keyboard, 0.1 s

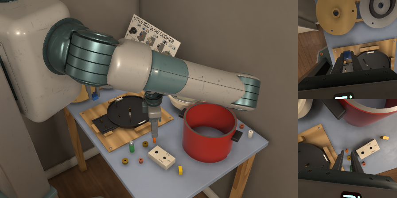R 5 894 858, 1 100 0, 7 0 -100, 27. L -278 870 1078, 0 100 1, 83 0 56, 27. Base. Camera 961, -1 64 77, 100 2 0

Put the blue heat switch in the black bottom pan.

L> d8 s21 x27
